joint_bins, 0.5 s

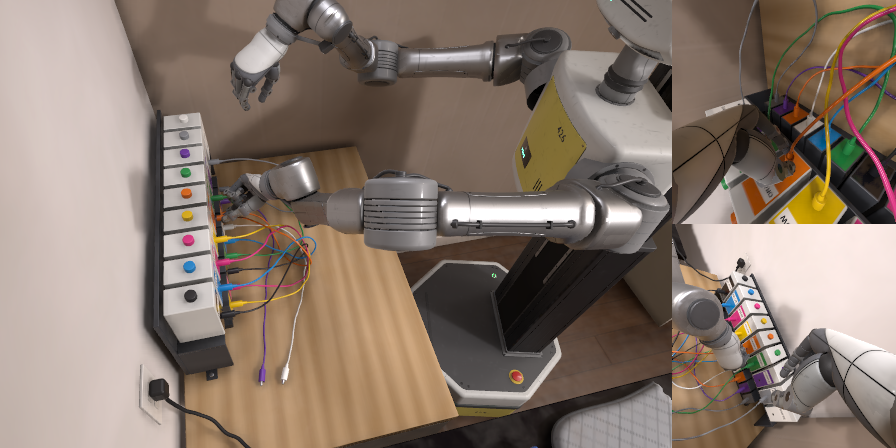R joints 71 25 -26 94 47 -100 5, 739 -75 384, 19 -18 -97, 71 71 1, 12, tips 15 31 134, 16 71 136, 7 47 80, -11 43 71. L joints 98 34 -123 89 22 -33 30, 810 59 157, 76 40 -51, -24 91 34, 1, tips 17 -38 133, 22 -62 136, 7 -49 67, -11 -46 60. Torso joints 643. Base. Camera 568 691 966, -2 -61 -79, -100 -3 4

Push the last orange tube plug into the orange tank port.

128 128 128 128 128 128 128 30 128 128 128 128 128 128 128 128 128 128 128 128 128 128 128 126 129 130 127 0 129 125 127 129 131 126 128 128 128 128 128 128 128 128 128 128
